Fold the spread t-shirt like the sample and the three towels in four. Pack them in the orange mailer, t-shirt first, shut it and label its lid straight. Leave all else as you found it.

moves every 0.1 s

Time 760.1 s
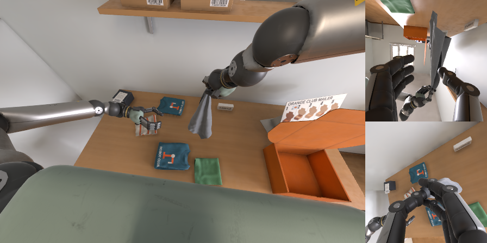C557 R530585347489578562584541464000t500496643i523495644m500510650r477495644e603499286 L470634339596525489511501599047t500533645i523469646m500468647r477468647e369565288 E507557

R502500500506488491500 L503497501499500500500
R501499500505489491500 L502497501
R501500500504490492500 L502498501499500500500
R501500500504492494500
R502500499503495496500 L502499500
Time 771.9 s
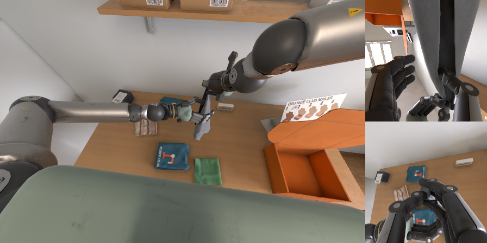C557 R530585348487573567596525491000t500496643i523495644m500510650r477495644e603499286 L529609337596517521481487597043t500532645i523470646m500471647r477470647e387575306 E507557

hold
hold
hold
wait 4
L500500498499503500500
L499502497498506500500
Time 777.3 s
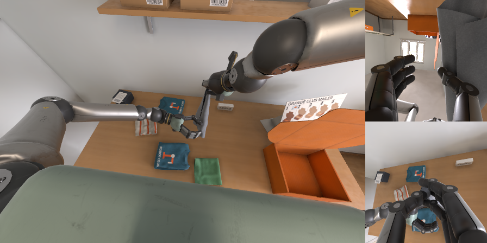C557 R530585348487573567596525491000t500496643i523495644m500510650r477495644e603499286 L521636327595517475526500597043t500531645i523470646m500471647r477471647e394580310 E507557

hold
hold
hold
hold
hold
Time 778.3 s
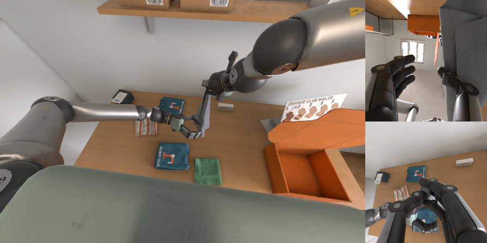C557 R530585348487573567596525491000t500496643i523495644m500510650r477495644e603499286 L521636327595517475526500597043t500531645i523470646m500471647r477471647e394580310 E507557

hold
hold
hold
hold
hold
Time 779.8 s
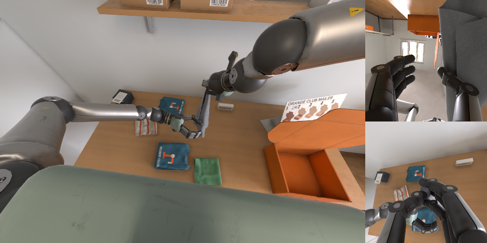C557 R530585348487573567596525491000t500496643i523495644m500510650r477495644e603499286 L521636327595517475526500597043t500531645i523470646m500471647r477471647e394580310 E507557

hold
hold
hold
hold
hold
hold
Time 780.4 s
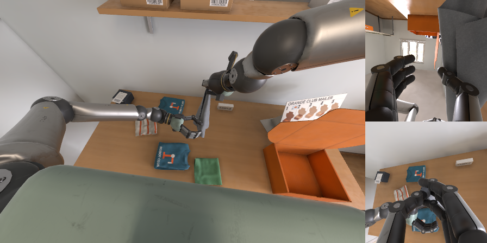C557 R530585348487573567596525491000t500496643i523495644m500510650r477495644e603499286 L521636327595517475526500597043t500531645i523470646m500471647r477471647e394580310 E507557

hold
hold
hold
hold
hold
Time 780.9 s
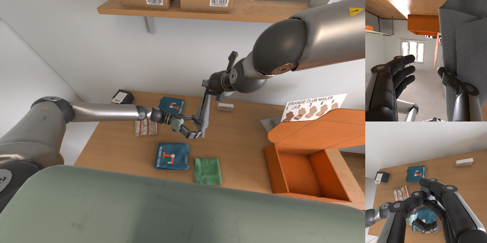C557 R530585348487573567596525491000t500496643i523495644m500510650r477495644e603499286 L521636327595517475526500597043t500531645i523470646m500471647r477471647e394580310 E507557

L498496498500498500500
L495492498500494500500
L492487498500490500500
L491485497500488500500
L491483497500486500500
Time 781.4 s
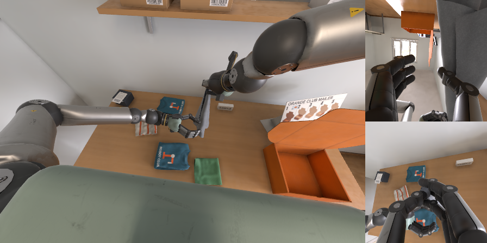C557 R530585348487573567596525491000t500496643i523495644m500510650r477495644e602499286 L519632327597517485515500599043t500531645i523470646m500471647r477471647e387578304 E507557

L493481498501485500500
L495479499501485500500
L497480498501485500500
L499479499503485501500
L501478499506486502500m500499500r500499500
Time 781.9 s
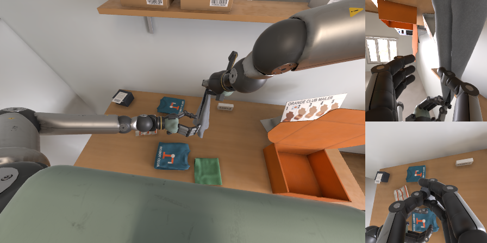C557 R530585348487573567596525491000t500496643i523495644m500510650r477495644e603499286 L516622327598518513487499599043t500531645i523470646m500471647r477471647e378577296 E507557

L502478501508487503500
L504479503508486503500
L505479505508486503500e505504504
L505478506507487502500e507505506
L505479506507488502500e510508507
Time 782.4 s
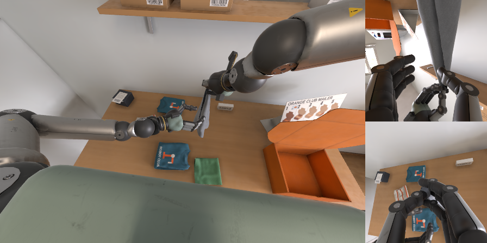C557 R530585348487573567596525491000t500496643i523495644m500510650r477495644e603499286 L517609331589519542461483590044t500531645i523470646m500470647r477470647e379578296 E507557

L505482506506489502500t500501500i500499500
L505486504505491502500
L503490502504493501500
L502494501
hold
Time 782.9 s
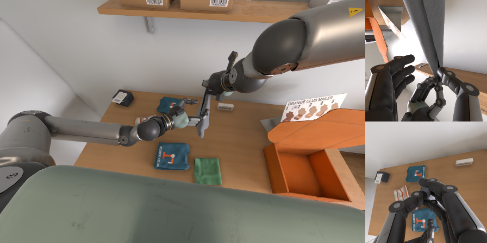C557 R530585348487573567596525491000t500496643i523495644m500510650r477495644e602499286 L518603333581517556449475582045t500532645i523470646m500470647r477470647e383583298 E507557

L500499499500500500500
hold
hold
L502499499
L504499499
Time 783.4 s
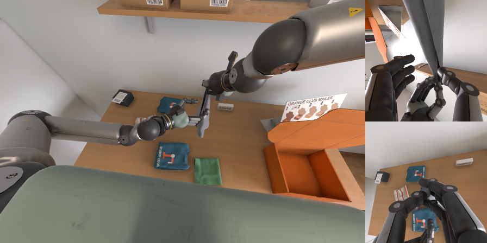C557 R530585348487573567596525491000t500496643i523495644m500510650r477495644e603499286 L519602334581517556449475582045t500532645i523470646m500470647r477470647e383583298 E507557

L506499500
L507499502
L507498503
L507498502
L507499502
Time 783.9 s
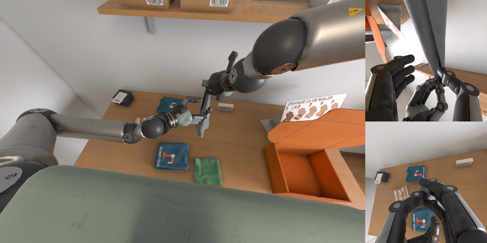C557 R530585348487573567596525491000t500496643i523495644m500510650r477495644e603499286 L522602335581517556449475582045t500532645i523469646m500470647r477470647e386584301 E507557

L507500503
L507500503
L507500503
L506500504
L506500504
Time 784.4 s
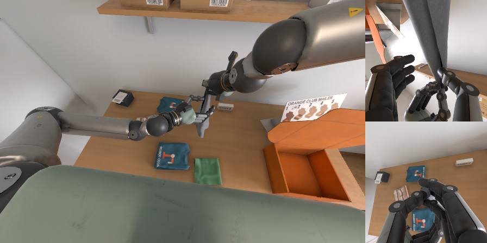C557 R530585348487573567596525491000t500496643i523495644m500510650r477495644e602499286 L526602338581517556449475582045t500532645i523469646m500470647r477470647e390584304 E507557

L507500504
L507500504
L506501504
L506501504
L507500503
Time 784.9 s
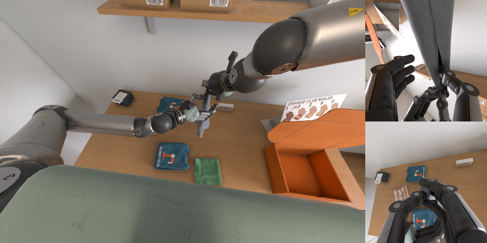C557 R530585348487573567596525491000t500496643i523495644m500510650r477495644e602499286 L529603341581517556449475582045t500532645i523469646m500470647r477470647e393585306 E507557

R500499498500499500500 L506500503e507497507
R501499499501494500500 L504501502499502500500
R501499499501489500500 L502502500499504499500
R502499499500487500500 L501501499499505499500
R502499499500486500500 L501501498498505499500
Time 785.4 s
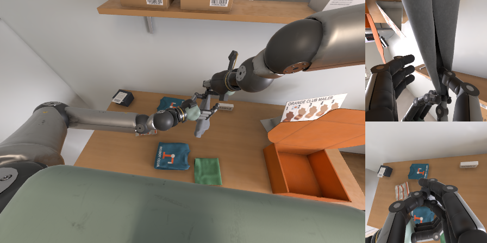C557 R530585348479573565597525504000t500497643i523495644m500510650r477495644e610503283 L531604342584517552453476585045t500532645i523469646m500470647r477470647e393583308 E507557

R501499499500486500500 L500501499498505500500
R501499499500487500500 L500501499499505500500
R501499499500487501500e519513488 L500501499499505499500
R500500499500486501500 L500502498498505499500
R501499499500486500500 L499502498498505499500
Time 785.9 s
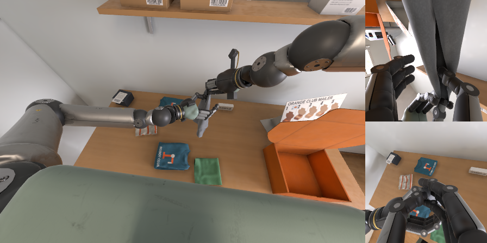C557 R530585348463572558592525529000t500497643i523495644m500510650r477495644e622511277 L531605342588518543460480590045t500532645i523469646m500470647r477470647e391580308 E507557

R501499499500486500500 L499501499498505499500
R501499499500486500500 L500501499498505499500
R501499500500487500500 L500501499498505499500
R500499499499487501500 L499501499498506499500
R500499500500486501500 L499501499498506499500
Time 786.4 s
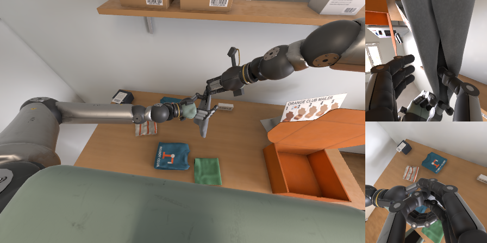C557 R530585348449573546582525551000t500497643i523495644m500510650r477495644e627517273 L531606341593517534469484594045t500532645i523469646m500470647r477470647e390578308 E507557

R500499500500486500500 L500501499497506499500
R501499500500487500500 L500501499496506499500
R500499500500487500500 L499501499496506500500
R500499500500487500500 L499501498497506500500
R500499499500487500500 L499501497497506499500
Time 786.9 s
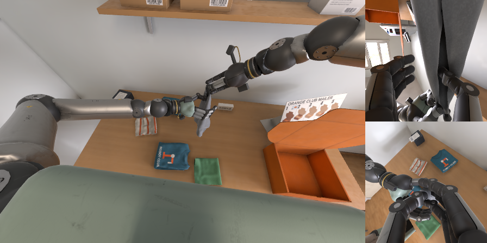C557 R530585349439573532566525571000t500497643i523495644m500510651r477495644e628519273 L531607341596518522480490597045t500532645i523469646m500470647r477470647e389575308 E507557

R500499499500486500500e495498506 L499502498496506499500
R500499500500486500500 L499502498496506499500
R500500500500487500500 L499501498497506499500
R500499500500488500500 L499501498497506500500
R500499500500489500500 L499501497497505500500
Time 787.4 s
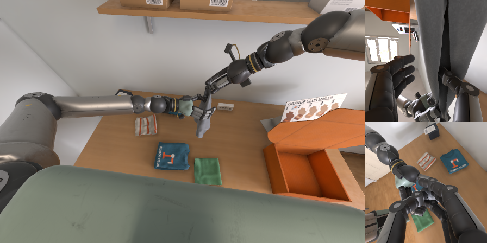C557 R531585349433573517549524584000t500498643i523495644m500510651r477495644e626518276 L531608340598518511490497599045t500532645i523469646m500470647r477470647e390574309 E507557

R500499499500492500500 L499500497498504499500
R500499499500494500500 L500500497499503499500
L500500498499502500500
hold
hold
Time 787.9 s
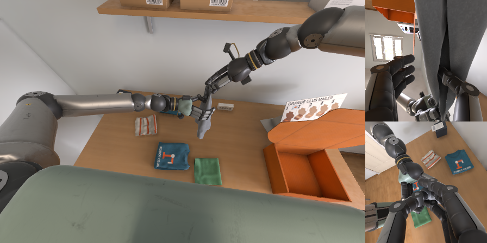C557 R531585349432573509538524589000t500498642i523495644m500510651r477495644e624518278 L531609340598517504496500600045t500532645i523469646m500470647r477470647e391574309 E507557

hold
hold
R499499499
R498499498
hold
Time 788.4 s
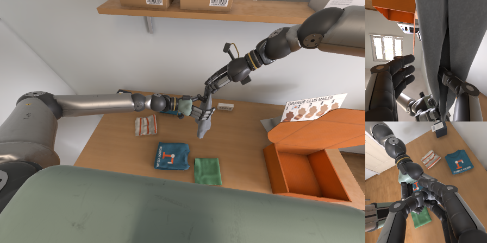C557 R530585349432573509539524589000t500498642i523495644m500510651r477495644e624518278 L531609340598517504496500600045t500532645i523469646m500470647r477470647e390574309 E507557

hold
hold
hold
hold
hold
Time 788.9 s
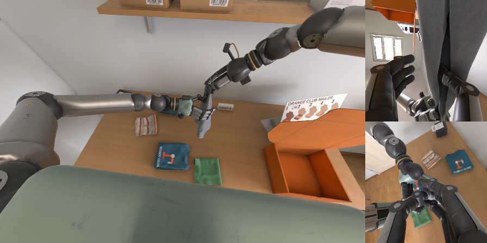C557 R530585349432573509539524589000t500498642i523495644m500510651r477495644e624518278 L531609340598517504496500600045t500532645i523469646m500470647r477470647e390574309 E507557

hold
hold
hold
hold
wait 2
Lt500499500i500501500m500501500r500501500
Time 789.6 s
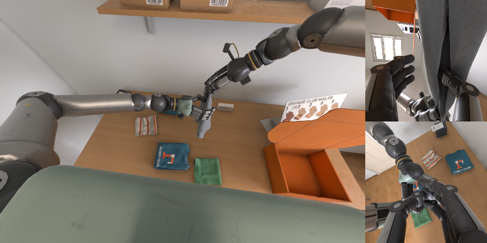C557 R530585349432573509539524589000t500498642i523495644m500510651r477495644e624518278 L531609340598517504496500600045t500532645i523469646m500470647r477470647e390574309 E507557

L499500500500501500500t500498500m500502500r500502500
L498501500500502499500m500501500r500501500
L498501500500502499500t500495499i500502500m500503500r500502500
L499501500500502499500t500497500i500503500m500503500r500503500
L499501501500503499500t500495500i500505500m500505500r500505500
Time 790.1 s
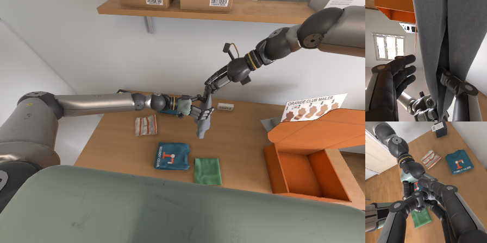C557 R530585349432573509539524589000t500498642i523495644m500510651r477495644e624518278 L530609340599516501499500600038t500529645i523472646m500473647r477472647e391574310 E507557

L498502501500503500500t500496500i500505500m500505500r500505500
L498502501501503500500t500495500i500505500m500505500r500505500
L498501501501503499500t500495500i500505500m500505500r500505500
L498501500500503499500t500495500i500505500m500505500r500505500
L498502501500503499500t500495500i500505500m500505500r500505500
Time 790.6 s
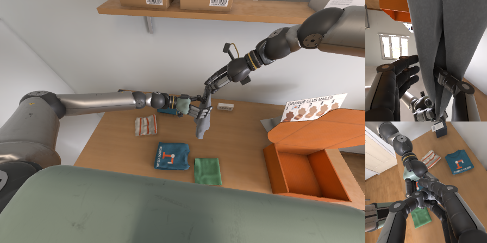C557 R530585349432573509539524589000t500498642i523495644m500510651r477495644e624518278 L529611341599515496504500600026t500523645i523478646m500479647r477479647e392574310 E507557

L498502501500503499500t500495500i500505500m500505500r500505500
Lt500496500i500505500r500504500
L499501500500502500500t500497499i500501499m500502499r500502499
Lt500493498i500503499m500504499r500504499
L499500500500501500500t500490497i500504499m500505499r500505499
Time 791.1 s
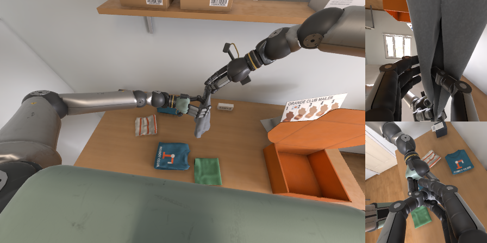C557 R530585349432573509539524589000t500498642i523495644m500510651r477495644e624518278 L529612342599514492509500600013t500516644i523484646m500485646r477485646e393574311 E507557

L499500499500501500500t500492497m500505499r500504499
Lt500494498i500504499r500503499
Lm500503499r500503499
Lt500499500i500501500m500502500r500502500
Lt500501501m500501500r500501500
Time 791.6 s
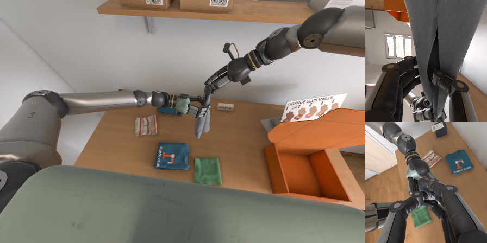C557 R530585349432573509539524589000t500498642i523495644m500510651r477495644e624518278 L529612342599514491509500600003t500510642i523488645m500489645r477489645e393574311 E507557

Lt500502502m500500501r500499501
L499499499t500503502i500499501
Lm500499501
L499499499
hold
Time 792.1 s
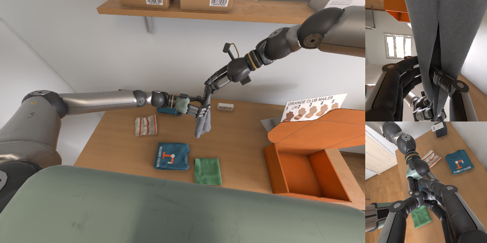C557 R530585349432573509539524589000t500498642i523495644m500510651r477495644e624518278 L528612342599514491509500600006t500512644i523487646m500489646r477489646e393574311 E507557

Lt500501501
hold
Lt500501501
hold
hold
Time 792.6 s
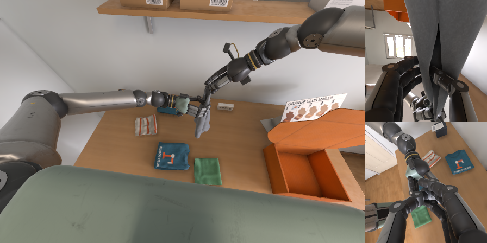C557 R530585349432573509539524589000t500498642i523495644m500510651r477495644e624518278 L528612342599514491509500600008t500514645i523487646m500488647r477489646e393574311 E507557

Lr500500501
hold
hold
hold
Li500501500m500501500
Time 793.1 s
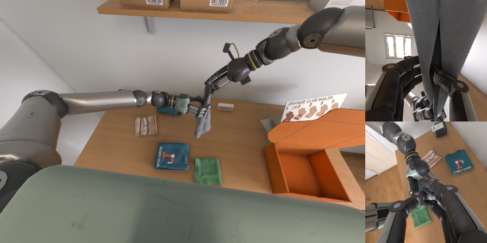C557 R530585349432573509539524589000t500498642i523495644m500510651r477495644e624518278 L528612342599514491509500600008t500514645i523487646m500488647r477488647e393574311 E507557

hold
hold
hold
hold
hold
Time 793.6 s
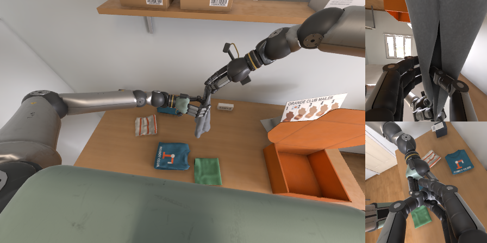C557 R530585349432573509539524589000t500498642i523495644m500510651r477495644e624518278 L528612342599514491509500600007t500514645i523487646m500489647r477488647e393574311 E507557

hold
hold
hold
hold
hold
hold
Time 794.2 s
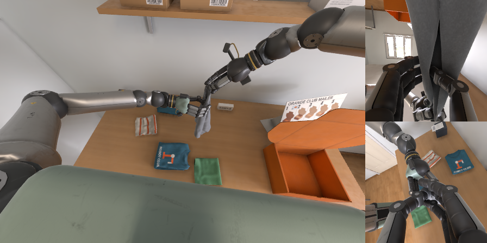C557 R530585349432573509539524589000t500498642i523495644m500510651r477495644e624518278 L528612342599514491509500600007t500514645i523487646m500489647r477488647e393574311 E507557

hold
hold
hold
hold
L499502499
L499505498
